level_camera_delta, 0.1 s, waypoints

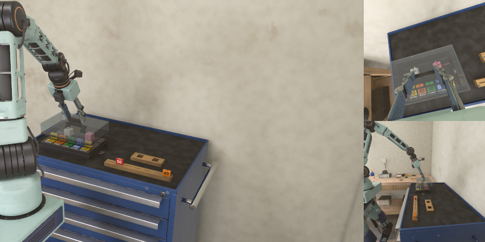R -382 607 1411, 13 90 42, 95 1 -31, 59. Base. Camera 1700, 3 39 92, 100 -9 0

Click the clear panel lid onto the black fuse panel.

R497517485499499500491 B500500500
